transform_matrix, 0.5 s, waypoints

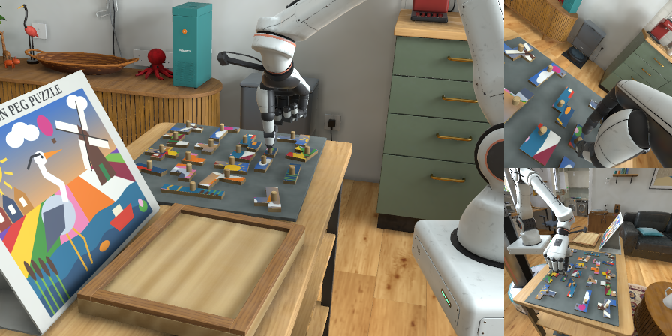R 438 -447 815, 0 0 -100, -25 -97 0, 3, tips 22 48 177, 23 84 178, 9 62 106, -14 57 94, -30 55 85. Base. Camera 555 983 1301, -5 -93 -37, -100 4 3
matrix: 0.968 -0.252 0.004 0.438 -0.252 -0.968 0.000 -0.447 0.004 -0.001 -1.000 0.815; gripper: 0.003; thumb: 0.022 0.048 0.177; index: 0.023 0.084 0.178; middle: 0.009 0.062 0.106; ring: -0.014 0.057 0.094; little: -0.030 0.055 0.085
base: 0.000 0.000 0.000

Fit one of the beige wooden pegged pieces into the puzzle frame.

matrix: 0.968 -0.251 0.004 0.437 -0.251 -0.968 -0.001 -0.448 0.004 0.000 -1.000 0.796; gripper: 0.004; thumb: 0.021 0.048 0.177; index: 0.022 0.084 0.178; ring: -0.015 0.057 0.094
